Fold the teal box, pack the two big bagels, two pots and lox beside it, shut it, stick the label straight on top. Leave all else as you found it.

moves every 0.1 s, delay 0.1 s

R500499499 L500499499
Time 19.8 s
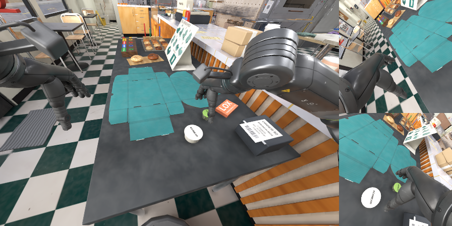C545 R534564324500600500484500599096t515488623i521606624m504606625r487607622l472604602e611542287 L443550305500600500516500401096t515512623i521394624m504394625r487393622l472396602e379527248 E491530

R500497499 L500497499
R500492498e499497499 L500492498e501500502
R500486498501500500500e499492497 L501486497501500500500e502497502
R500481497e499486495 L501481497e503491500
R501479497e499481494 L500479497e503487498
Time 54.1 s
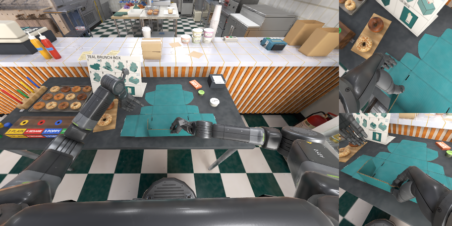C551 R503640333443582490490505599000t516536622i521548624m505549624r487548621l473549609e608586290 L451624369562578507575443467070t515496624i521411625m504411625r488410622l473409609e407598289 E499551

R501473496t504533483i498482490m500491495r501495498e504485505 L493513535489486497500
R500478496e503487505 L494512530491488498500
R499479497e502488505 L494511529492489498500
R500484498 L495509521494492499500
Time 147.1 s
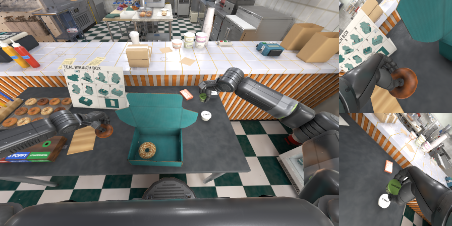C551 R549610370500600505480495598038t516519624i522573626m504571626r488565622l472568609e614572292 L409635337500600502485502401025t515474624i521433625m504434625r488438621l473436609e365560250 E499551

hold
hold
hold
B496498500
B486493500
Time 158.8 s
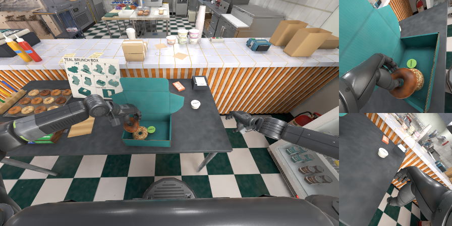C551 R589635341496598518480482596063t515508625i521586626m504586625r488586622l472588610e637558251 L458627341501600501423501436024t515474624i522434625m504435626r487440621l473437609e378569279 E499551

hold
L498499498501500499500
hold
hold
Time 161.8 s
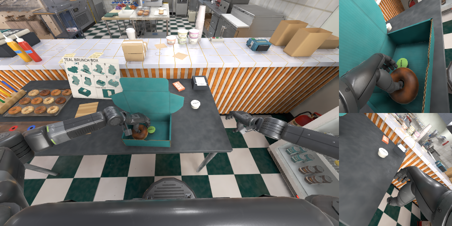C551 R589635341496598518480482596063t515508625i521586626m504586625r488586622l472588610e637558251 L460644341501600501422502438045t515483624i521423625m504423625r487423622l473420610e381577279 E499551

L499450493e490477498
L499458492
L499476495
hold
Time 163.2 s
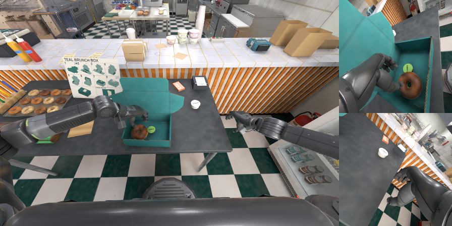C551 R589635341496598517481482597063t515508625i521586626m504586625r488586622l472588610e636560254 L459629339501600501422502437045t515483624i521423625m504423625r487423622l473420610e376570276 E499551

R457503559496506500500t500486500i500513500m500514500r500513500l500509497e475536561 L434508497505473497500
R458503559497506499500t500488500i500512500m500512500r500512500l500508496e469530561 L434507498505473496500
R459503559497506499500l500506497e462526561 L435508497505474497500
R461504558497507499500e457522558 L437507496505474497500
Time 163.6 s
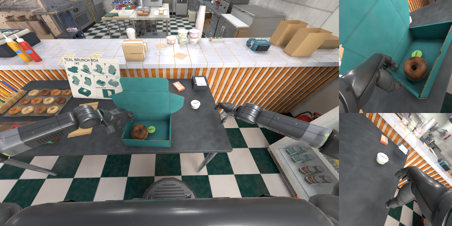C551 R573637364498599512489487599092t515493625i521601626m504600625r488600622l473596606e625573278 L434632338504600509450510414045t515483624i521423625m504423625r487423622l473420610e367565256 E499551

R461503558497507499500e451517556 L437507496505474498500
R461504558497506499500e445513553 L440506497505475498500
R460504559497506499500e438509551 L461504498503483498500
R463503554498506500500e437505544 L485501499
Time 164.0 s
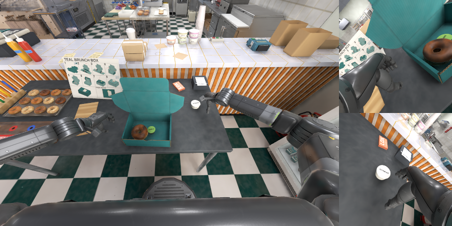C551 R558639387499600507497493600094t515493624i521602626m504601625r488602622l473599605e603578299 L410635337503599517482517403045t515483624i521423625m504423625r487423622l473420610e364559245 E499551

R476501535499504500500
R492499514
R502500501
hold
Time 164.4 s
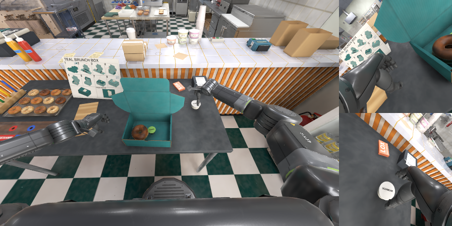C551 R550640398500600505502495600094t515493624i521602626m504602625r488602622l473599605e592579305 L409636336503598517485517403045t515483624i521423625m504423625r487423622l473420610e365559244 E499551

hold
hold
R501519500
R503536499
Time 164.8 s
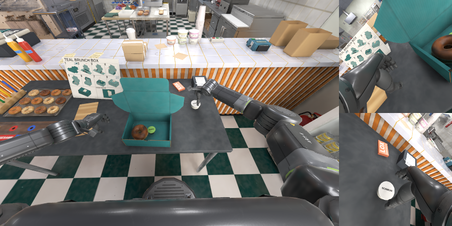C551 R549641399500600506502494600094t515493624i521602626m504602625r488602622l473599605e591580306 L409636337503598517485517403045t515483624i521423625m504423625r487423622l473420610e364559245 E499551

R504542498
R502533499
R501519499
hold
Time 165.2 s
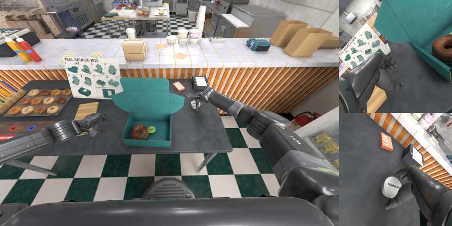C551 R550656398500600505502495600094t515493624i521602626m504602625r488602622l473599605e586586305 L409636337503599517485517403045t515483624i521423625m504423625r487423622l473420610e364559245 E499551

hold
L501499499
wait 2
Rt500502500i500498500m500497500r500499500l499497502
Rt500504500i500496500m500495500r500496500l500495502
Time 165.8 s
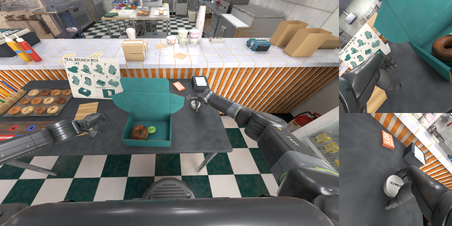C551 R550657398500600505502495600093t515493625i521601626m504601625r488602622l473598605e586586305 L409636337503598517485517403045t515483624i521423625m504423625r487423622l473420610e364559245 E499551

Rt500504500i500496500m500495500l500496502
Rt500504500i500496500m500495500r500496500
Rt500504500i500496500m500495500r500496500l500495502
Rt500504500m500495500r500496500l500496501
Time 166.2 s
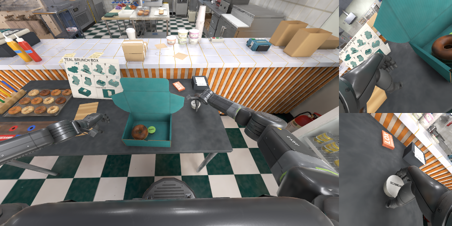C551 R550657398500600505502495600081t515499625i521595626m504594625r488596622l473593608e586586305 L409636337503598517485517403045t515483624i521423625m504423625r487423622l473420610e365559245 E499551

Rt500503500i500497500m500495500r500496500l500496501
Rt500503500i500497500m500495500r500496500l500495501
Rt500503500i500497500m500495500r500496500l500493501
Rt500503500i500497500m500495500r500496500
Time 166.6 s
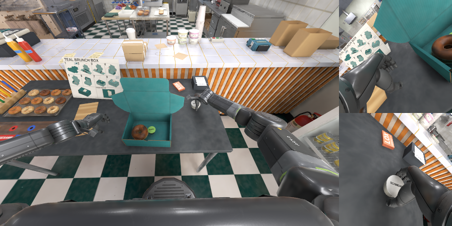C551 R550657398500600505502495600072t515503625i521591626m504588625r488591622l473586609e586586305 L409636337503598517485517403045t515483624i521423625m504423625r487423622l473420610e365559245 E499551

Rt500503500i500497500m500495500r500496500l500496500
Rt500503500i500497500m500495500r500496500l500497500
Rt500503500i500497500m500495500r500496500l500497500
Rt500503500i500497500m500495500r500496500l500497500
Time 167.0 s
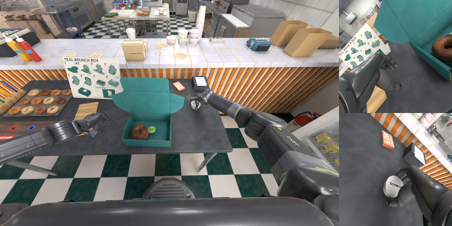C551 R550657398500600505502495600064t515506625i521587626m504582625r488586622l473581610e586586305 L409636337503598517485517403045t515483624i521423625m504423625r487423622l473420610e365559245 E499551

Rt500503500i500497500m500495500r500496500l500497500
Rt500499500i500496500m500500499r500495500l500497500
Ri500496500m500501500r500495500l500497500
Ri500496500r500495500l500497500
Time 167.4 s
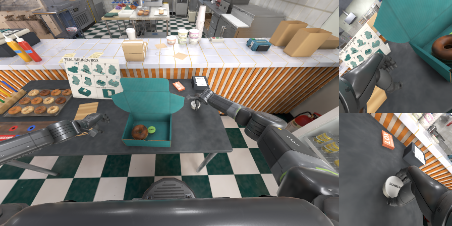C551 R550657398500600505502495600061t515506625i521583626m504581625r488581622l473577610e587586305 L409636337503598517485517403045t515483624i521423625m504423625r487423622l473420610e365559245 E499551

Ri500496500r500495500l500496500
Rt500503500i500499500m500499500r500498500l500503500
Rt500509500i500497500m500497500
Rt501514499i500495499m500496499
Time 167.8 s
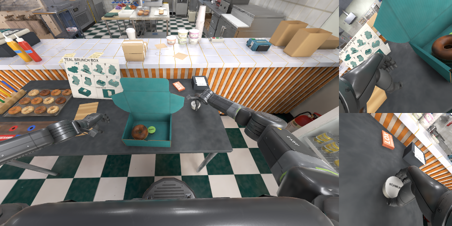C551 R550657398500600505502495600060t515506625i521582626m504581625r488577622l473578610e586586305 L409636337503598517485517403045t515483624i521423625m504423625r487423622l473420610e365559245 E499551

Ri500494499
Rt501513499i500491499m500495499r500498500l500498500
Ri500490499m500494499r500497500
hold
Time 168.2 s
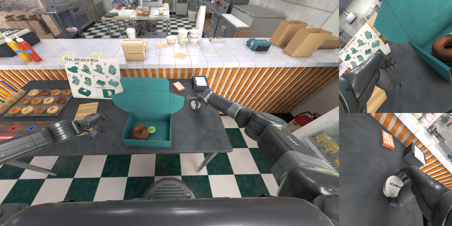C551 R550657398500600505502495600058t515509624i521582625m504580625r488576622l473577610e586586305 L409636337503598517485517403045t515483624i521423625m504423625r487423622l473420610e364559245 E499551

hold
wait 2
R502498499
hold
hold
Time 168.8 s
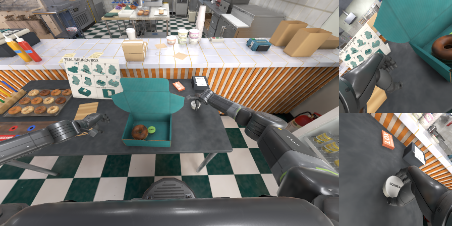C551 R550657398500600505502495600058t515508624i521582625m504580625r488574622l473577610e587586305 L409636337503598517485517403045t515483624i521423625m504423625r487423622l473420610e364559245 E499551

hold
R502481496
R503465490500500499500e523484497
R507457474500498498500e538480490
R509464456499495497500e546483480
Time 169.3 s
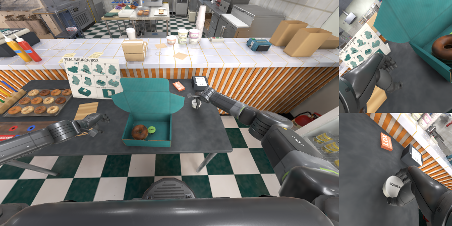C551 R551648396501600506502494600058t515508624i521582625m504580625r488574622l473577610e595581303 L409636336503599517485517403045t515483624i521423625m504423625r487423622l473420610e365559244 E499551

R510467444499494497500e548485473
R504470439498493497500e542486472
R490474440498494499500e530489478
R475476442498495500500e518493486
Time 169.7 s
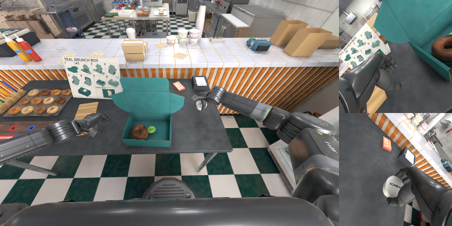C551 R553635375505600505493495600058t515508624i521582625m504580625r488574622l473577610e612576293 L409635337503598517485517403045t515483624i521423625m504423625r487423622l473420610e364559245 E499551

R465477444498495501500e508496493
R460476445498495501500e501499499
R457478448498495502500e493502506
R454482452499494502500e486505512
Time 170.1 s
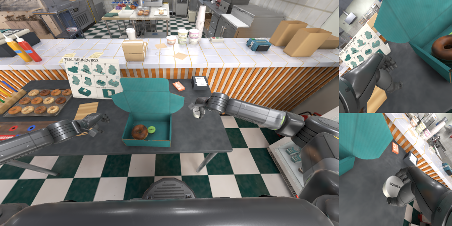C551 R540626352503600504487496599058t515508624i521582625m504580625r488574622l473577610e613575292 L409635337503598517485517403045t515483624i521423625m504423625r487423622l473420610e364559245 E499551

R447490465499492502500t500514499m501495499e474509521
R439498478500490502500e461513527
R433505489500489502500e452516529
R431507494500488501500e447515527
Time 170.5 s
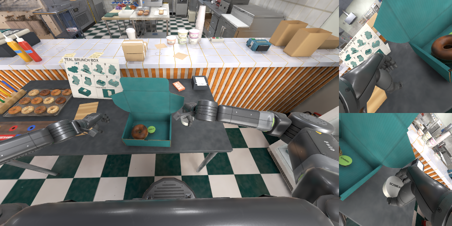C551 R518623340500600504476496597058t515508624i521582625m504580625r488574622l473577610e600580301 L409635337503598517485517403045t515483624i521423625m504423625r487423622l473420610e364559245 E499551

R430509495500488501500e445514523
R435508495501489502500e448511518
R458505496501492502500
hold
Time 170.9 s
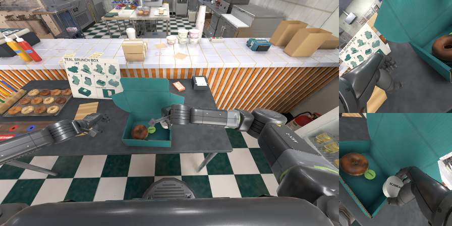C551 R491627338498600504461495592058t515508624i521582625m504580625r488574622l473577610e581584308 L409636337503599517485517403045t515483624i521423625m504423625r487423622l473420610e365559245 E499551

R501499500
hold
hold
hold
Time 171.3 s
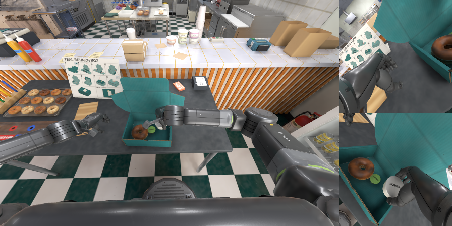C551 R489627338498600505460495591058t515508624i521582625m504580625r488574622l473577610e580584308 L409635337503598517485517403045t515483624i521423625m504423625r487423622l473420610e365559245 E499551

hold
R500499500
hold
hold
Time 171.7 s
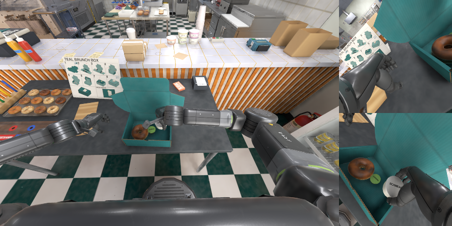C551 R489627338498600505460495591058t515508624i521582625m504580625r488574622l473577610e580584309 L409635337503598517485517403045t515483624i521423625m504423625r487423622l473420610e365559245 E499551

hold
R500515499
R499532500
R499542499
R500541500e497517491
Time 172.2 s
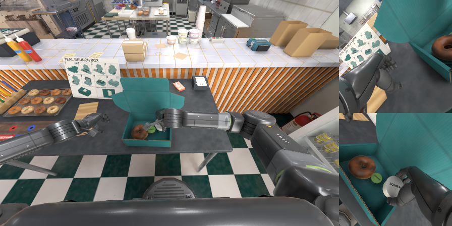C551 R489635338498600504460495591058t515508624i521582625m504580625r488574622l473577610e580590306 L409635337503598517485517403045t515483624i521423625m504423625r487423622l473420610e365559245 E499551

R501540499e497515491
R502538500e497515491
R502530499t501513499e497513492
R501521499e497509494
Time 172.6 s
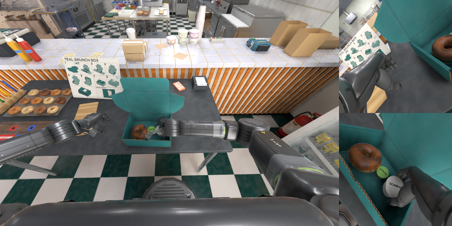C551 R489652338498600504460495591058t515508624i521582625m504580625r488574622l473577610e579595302 L409635337503598517485517403045t515483624i521423625m504423625r487423622l473420610e365559245 E499551

R500510499e497504497
hold
hold
hold
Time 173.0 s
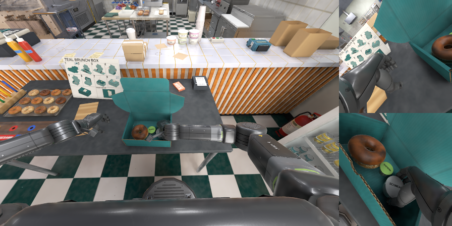C551 R488656338498600505460495591058t515508624i521582625m504580625r488574622l473577610e578597302 L409636337503598517485517403045t515483624i521423625m504423625r487423622l473420610e365559245 E499551

hold
hold
R502499500
hold
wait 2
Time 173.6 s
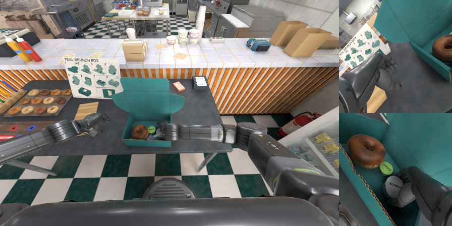C551 R489656338498600505460495591058t515508624i521582625m504580625r488574622l473577610e578597302 L409636337503598517485517403045t515483624i521423625m504423625r487423622l473420610e365559245 E499551

Rt501507500i500496500m500497500
Rt500501500i500500501m500499500
Rt500499500i500501500m500501500r500501500l500501500
Rt500498500i500501500m500502500r500502500l500502500
Rt500498500i500502500m500503500r500503500l500503500
Rt500498500i500503500m500503500r500504500l500504500
Rt500493500i500508500m500510500r500513500l500510500
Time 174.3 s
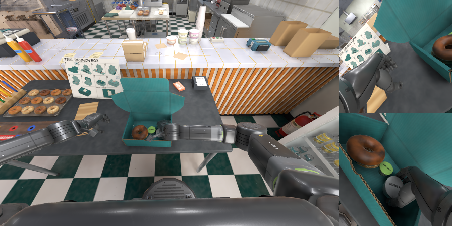C551 R489656338498600505460495591063t515505624i521584626m504583625r488577622l473579610e578597302 L409636337503598517485517403045t515483624i521423625m504423625r487423622l473420610e365559245 E499551

Rt500491500i500511500m500513500r500518500l500514498
Rt500494500r500516499l500511497
Rl500508497
hold
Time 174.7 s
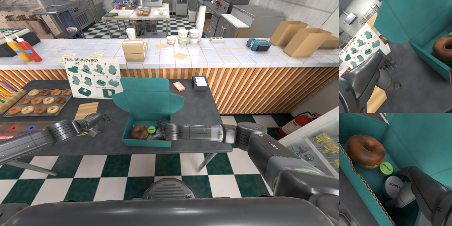C551 R489656338498600505460495591083t515497624i521595626m504595625r488595622l473592608e578597302 L409636337503598517485517403045t515483624i521423625m504423625r487423622l473420610e365559245 E499551

hold
R501491500
R501477500
R501465499
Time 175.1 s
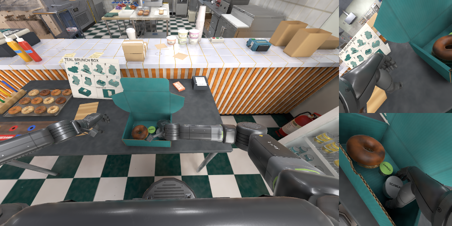C551 R489654338498600505460495591083t515497624i521595626m504596625r488597621l472597606e579595302 L409636337503598517485517403045t515483624i521423625m504423625r487423622l473420610e365559245 E499551

R501460498e503484511
R501455496e502481512
R501451493e501479512
R501457492
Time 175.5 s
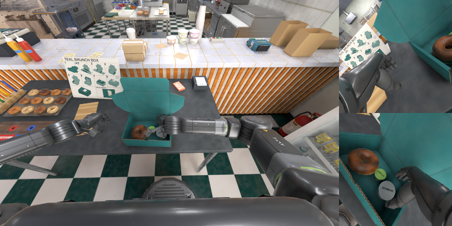C551 R489637337498600505460495591083t515497624i521595626m504596625r488597621l472597606e580588307 L409635337503598517485517403045t515483624i521423625m504423625r487423622l473420610e365559245 E499551

R501477495
hold
hold
hold
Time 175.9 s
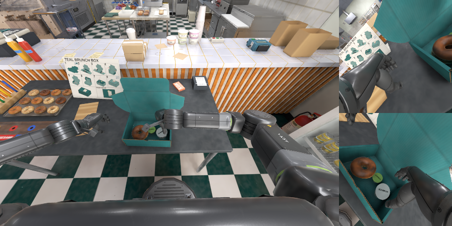C551 R489629336498600505460495591083t515497624i521595626m504596625r488597621l472597606e580586308 L409636337503598517485517403045t515483624i521423625m504423625r487423622l473420610e365559245 E499551

hold
R523486501502502501500
R546471504504504501500
R561462506505506502500e555477486
R561462506504505502500e554474482
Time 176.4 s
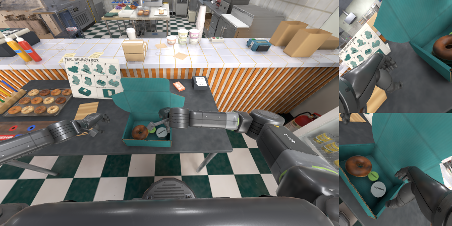C551 R500622337497600508463491593083t515497624i521595626m504596625r488597621l472597606e594581304 L409636337503598517485517403045t515483624i521423625m504423625r487423622l473420610e365559245 E499551

R559463506504505502500e551474477
R558463507504505501500e549473472
R557463509503505501500e546471469
R556462511501504501500
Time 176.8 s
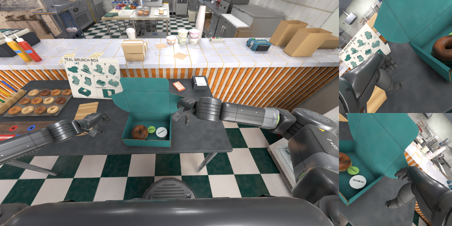C551 R523607340495599515470485594083t515497624i521595626m504596625r488597621l472597606e613570294 L409635337503598517485517403045t515483624i521423625m504423625r487423622l473420610e364559245 E499551

R556461514500504501500
R555462515500504500500
R556464518501504500500
R557467519501504500500
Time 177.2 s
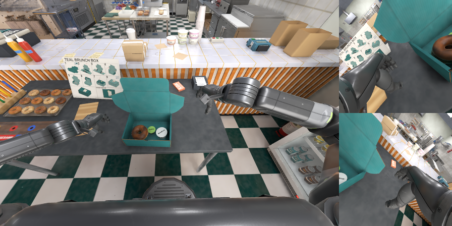C551 R545592346495599516476484596083t515497624i521595626m504596625r488597621l472597606e626560280 L409636337503598517485517403045t515483624i521423625m504423625r487423622l473420610e364559245 E499551

R558470522501504500500
R555474522501503500500
R536484515501502500500
R515493506
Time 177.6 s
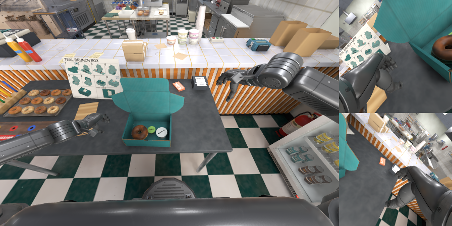C551 R567581355496598517480482596083t515497624i521595626m504596625r488597621l472597606e632555271 L409635337503598517485517403045t515483624i521423625m504423625r487423622l473420610e364559245 E499551

hold
hold
hold
hold
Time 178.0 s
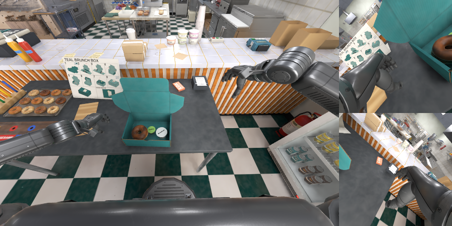C551 R569580355496598518480482596083t515497624i521595626m504596625r488597621l472597606e632555270 L409636337503598517485517403045t515483624i521423625m504423625r487423622l473420610e364559245 E499551

R500500500
hold
R499500500
hold
hold
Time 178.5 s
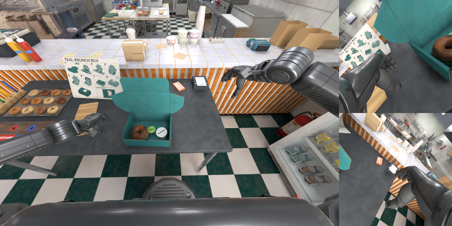C551 R568581356496598518480482596083t515497624i521595626m504596625r488597621l472597606e632555271 L409635337503598517485517403045t515483624i521423625m504423625r487423622l473420610e364559245 E499551

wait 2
B501500506
B504501516
B508501528
B511501539
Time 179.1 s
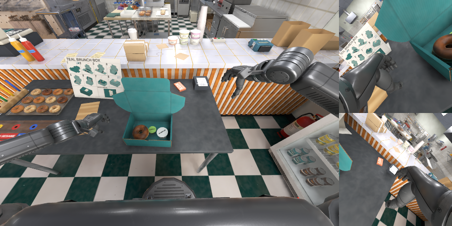C551 R568580356496598518480482596083t515497624i521595626m504596625r488597621l472597606e631555274 L408635337503598517485518403045t515483624i521423625m504423625r487423622l473420610e364559245 E499551

B513502549
B515503558
B517503566
B518503571
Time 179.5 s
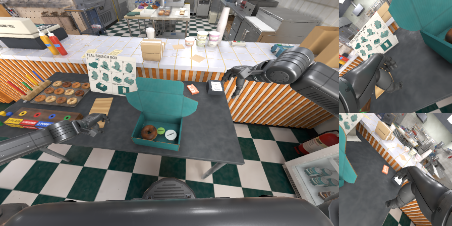C551 R568581356496598518480482596083t515497624i521595626m504596625r488597621l472597606e630555275 L408635337503598517485517403045t515483624i521423625m504423625r487423622l473420610e364559243 E499551

R500500500 B519504576
B520504578
B521504580
B521503578
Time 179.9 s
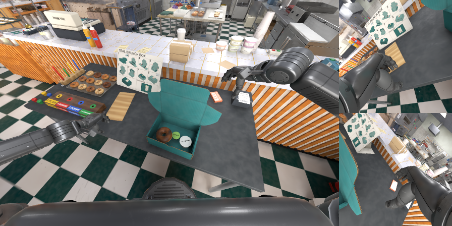C551 R568581356496598518480482596083t515497624i521595626m504596625r488597621l472597606e630555276 L408635337503598517485517403045t515483624i521423625m504423625r487423622l473420610e364559242 E499551

B520503576
B518503571
B517504565
B515503557
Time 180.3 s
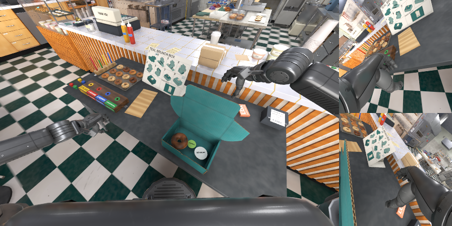C551 R568581355496598517480482596083t515497624i521595626m504596625r488597621l472597606e630555274 L408636337503598517485517403045t515483624i521423625m504423625r487423622l473420610e364559242 E499551

B513502548
B510501538
B507501528
B504501516
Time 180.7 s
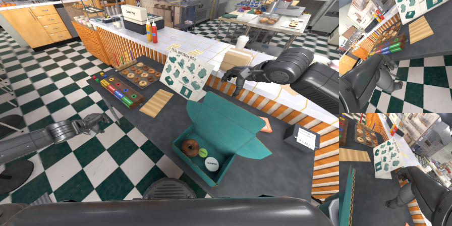C551 R568581355496598517480482596083t515497624i521595626m504596625r488597621l472597606e632555272 L409636337503598517485517403045t515483624i521423625m504423625r487423622l473420610e364559244 E499551

hold
hold
hold
hold
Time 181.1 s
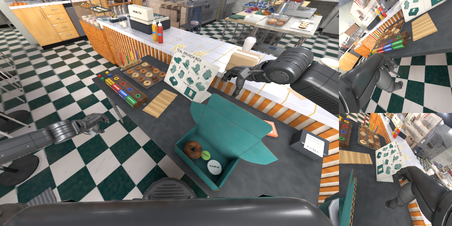C551 R568581355496598518480482596083t515497624i521595626m504596625r488597621l472597606e632555271 L409636337503598517485517403045t515483624i521423625m504423625r487423622l473420610e364559245 E499551

hold
hold
R523514499501514503500t500497500i500504500m500503500r500503500l500503499
R546529498501528505500
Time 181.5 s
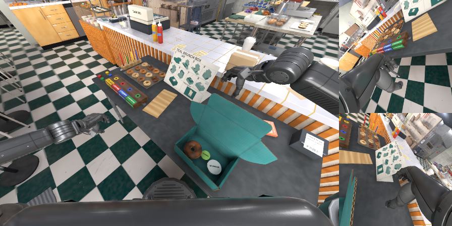C551 R571582355496598518486481597085t515497624i521597626m504597625r488597621l472597606e633555269 L409636337503598517485517403045t515483624i521423625m504423625r487423622l473420610e364559245 E499551

R561538496501536507500
R560537496502536507500
R560537497502536506500
R560537497502536506500
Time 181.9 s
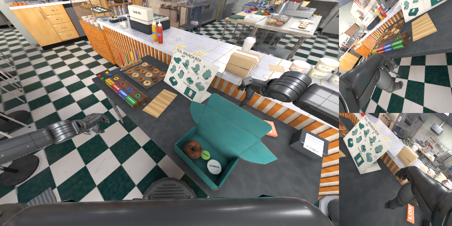C551 R592596355496598522530481593090t515494624i521600626m504599625r488599621l473598606e635556260 L409635337503598517485517403045t515483624i521423625m504423625r487423622l473420610e364559245 E499551

R560537497502536506500
R561537497502537506500
R561537497502537506500
R561537497502536507500
